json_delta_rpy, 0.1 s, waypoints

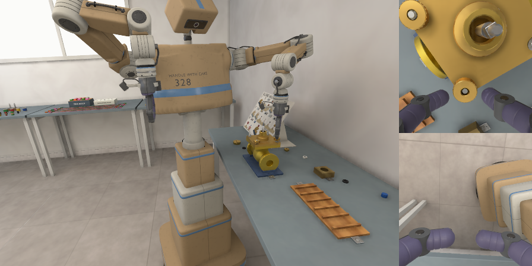R 326 -247 317, 0 0 -100, -97 23 0, 18, tips 0 -18 131, 0 17 131. L 332 292 175, -1 0 -100, -71 71 0, 32, tips 0 24 146, 0 -25 146. Base. Camera 1005 -331 504, -88 33 -34, 36 93 -5

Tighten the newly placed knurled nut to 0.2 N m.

{"right": {"position": {"x": -0.1, "y": 0.3, "z": -0.2}, "grip": 0.14, "thumb": {"thumb_x": 0.0, "thumb_y": -0.7, "thumb_z": 0.0}, "index": {"index_x": 0.0, "index_y": 0.1, "index_z": -0.1}}, "left": {"position": {"x": 0.3, "y": 0.3, "z": -0.9}, "rotation": {"roll": 0.0, "pitch": 0.1, "yaw": 36.6}, "grip": 0.25, "thumb": {"thumb_x": 0.0, "thumb_y": -0.5, "thumb_z": 0.0}, "index": {"index_x": 0.0, "index_y": 0.7, "index_z": -0.1}}, "base": {"forward": 0.0, "left": 0.1, "turn_left": -0.1}}
